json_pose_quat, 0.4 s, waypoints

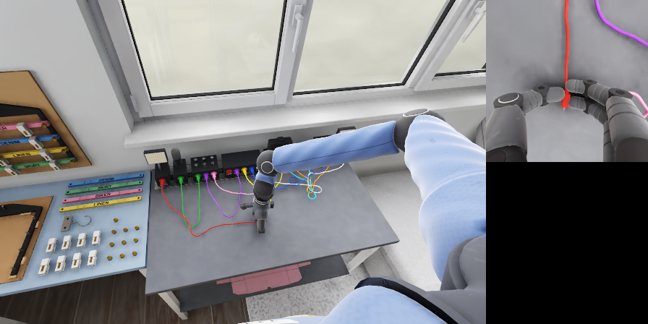R 582 -201 2, -1 -1 -100, 97 -23 -1, 3, tips 0 -15 157, 15 7 160, -15 13 159. Base. Head -16 49. Camera 132 39 960, 63 -21 -75, -28 -96 4
{"arm": {"position": [0.582, -0.201, 0.002], "rotation": [0.002, 0.783, 0.622, -0.006], "gripper": 0.003, "thumb": [0.000, -0.015, 0.157], "index": [0.015, 0.007, 0.160], "middle": [-0.015, 0.013, 0.159]}, "base": [0.000, 0.000, 0.000], "head": [-0.284, 0.851]}

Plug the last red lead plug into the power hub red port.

{"arm": {"position": [0.583, -0.200, 0.010], "gripper": 0.000, "thumb": [0.000, -0.001, 0.149], "index": [0.015, -0.006, 0.153], "middle": [-0.015, 0.001, 0.153]}, "base": [0.000, 0.000, 0.001]}
